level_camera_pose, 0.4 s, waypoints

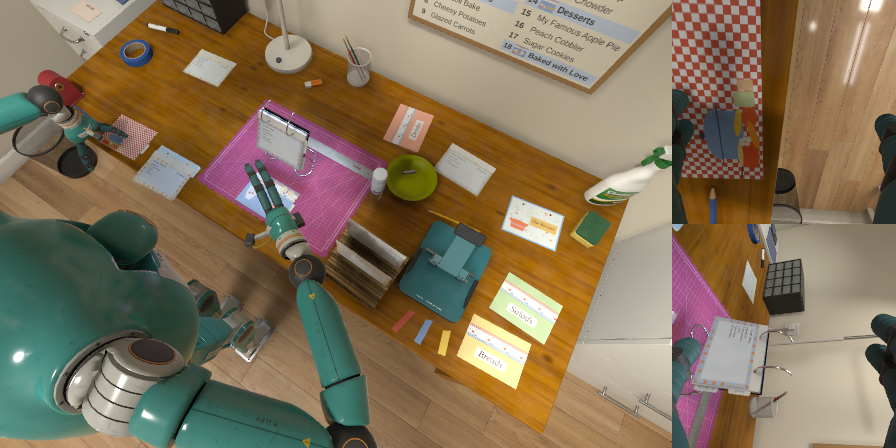R -180 664 331, -49 15 86, 3 -98 19, 120, tips 0 -69 145, 12 68 146, -12 68 146. L -770 917 601, 0 100 0, -49 0 -87, 126, tips 0 75 145, 12 -74 146, -12 -74 146. Base. Camera 948, -1 94 35, 100 1 0
R455666333451515586503402519120t500500500i500500500m500500500 L307729400500600500451500413126t500500500i500500500m500500500 B500500500

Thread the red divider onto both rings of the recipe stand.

Ri500499500 L310733405508599513453516413126
